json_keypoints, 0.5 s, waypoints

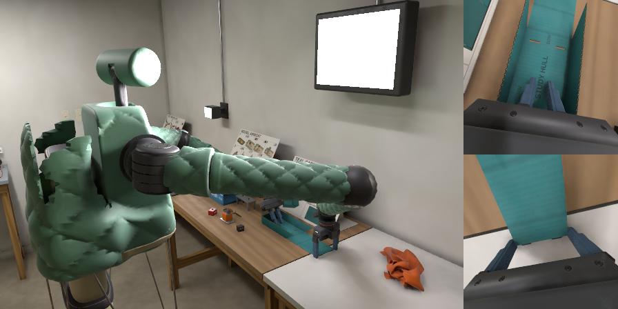R 793 -188 12, 0 0 -100, 100 2 0, 102. L 788 130 17, 1 -58 -82, -100 -2 -1, 21. Base. Camera -206 -1162 832, 48 83 -27, 86 -51 -4
{"right": {"points": [793.0, -188.6, 132.0, 731.8, -189.3, 12.0, 854.2, -187.3, 12.0]}, "left": {"points": [786.0, 198.7, 115.3, 767.0, 129.3, 17.1, 808.4, 129.9, 17.4]}, "base": [0.0, 0.0, 0.000]}

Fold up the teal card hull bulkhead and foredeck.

{"right": {"points": [792.6, -177.9, 135.2, 734.1, -188.8, 15.6, 851.5, -187.0, 15.7]}, "left": {"points": [784.8, 197.4, 107.0, 765.2, 128.3, 8.7, 806.6, 128.9, 8.8]}, "base": [0.1, 0.0, 0.000]}
